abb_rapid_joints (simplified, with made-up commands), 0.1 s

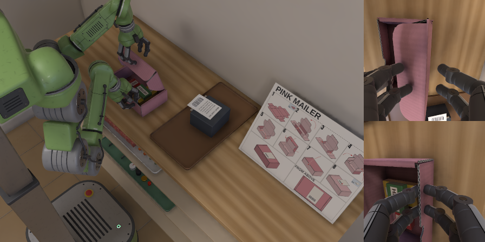R joints -39 -26 40 103 123 122 -6, 407 -15 918, 40 -1 -91, -91 1 -40, 0, tips 18 -8 146, 18 6 145, -18 5 146, -18 -9 146. L joints -19 -12 86 48 119 149 -44, 510 52 1051, 14 -5 -99, 99 -2 14, 50, tips 18 27 147, 18 -39 147, -18 -27 145, -18 27 146. Torso joints 760. Base. Camera -137 -885 2110, 42 44 -80, 72 -69 0
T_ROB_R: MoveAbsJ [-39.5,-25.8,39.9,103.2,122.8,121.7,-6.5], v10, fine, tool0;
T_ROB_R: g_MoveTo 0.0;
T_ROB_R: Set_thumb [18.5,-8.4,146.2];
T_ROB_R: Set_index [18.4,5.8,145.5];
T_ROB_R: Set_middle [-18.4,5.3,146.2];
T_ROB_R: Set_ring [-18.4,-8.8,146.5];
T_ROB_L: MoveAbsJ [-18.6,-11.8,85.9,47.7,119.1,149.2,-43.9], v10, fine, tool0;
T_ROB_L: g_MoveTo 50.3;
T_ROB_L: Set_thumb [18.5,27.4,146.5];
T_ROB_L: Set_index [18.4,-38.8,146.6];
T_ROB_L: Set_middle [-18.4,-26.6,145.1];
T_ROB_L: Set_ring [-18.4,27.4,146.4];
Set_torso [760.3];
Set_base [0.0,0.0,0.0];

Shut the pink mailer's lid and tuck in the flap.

T_ROB_R: MoveAbsJ [-39.6,-25.9,39.9,103.4,122.6,121.6,-6.3], v10, fine, tool0;
T_ROB_R: g_MoveTo 0.4;
T_ROB_R: Set_thumb [18.5,6.7,138.4];
T_ROB_R: Set_index [18.4,-13.0,135.7];
T_ROB_R: Set_middle [-18.4,-17.3,133.5];
T_ROB_R: Set_ring [-18.4,14.3,134.2];
T_ROB_L: MoveAbsJ [-18.0,-11.3,86.6,42.6,118.3,152.4,-46.1], v300, fine, tool0;
T_ROB_L: g_MoveTo 37.0;
T_ROB_L: Set_thumb [18.5,24.8,146.5];
T_ROB_L: Set_index [18.4,-26.7,146.6];
T_ROB_L: Set_middle [-18.4,-25.6,146.4];
T_ROB_L: Set_ring [-18.4,24.9,146.4];
Set_base [0.0,-0.1,0.0];
